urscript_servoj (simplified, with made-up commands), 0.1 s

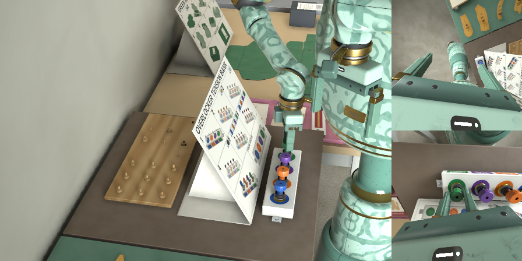R joints -16 62 -64 130 29 -79 -44, 55 -259 76, 0 0 -100, 62 78 0, 30. L joints 115 35 -103 111 -103 102 -139, 389 134 467, 0 0 -100, 0 -100 0, 110. Torso joints 546. Base. Camera 1264 729 1080, -56 -64 -53, -75 66 -1
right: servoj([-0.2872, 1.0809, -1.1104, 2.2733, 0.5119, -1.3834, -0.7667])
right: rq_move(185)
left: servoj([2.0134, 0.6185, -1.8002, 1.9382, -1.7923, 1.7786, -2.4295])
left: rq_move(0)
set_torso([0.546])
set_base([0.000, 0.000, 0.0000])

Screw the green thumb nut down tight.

right: servoj([-0.4045, 1.0454, -0.9743, 2.2727, 0.5071, -1.3993, -0.2946])
right: rq_move(207)
left: servoj([2.0136, 0.6176, -1.7998, 1.9389, -1.7925, 1.7787, -2.4280])
set_base([0.000, 0.000, 0.0001])
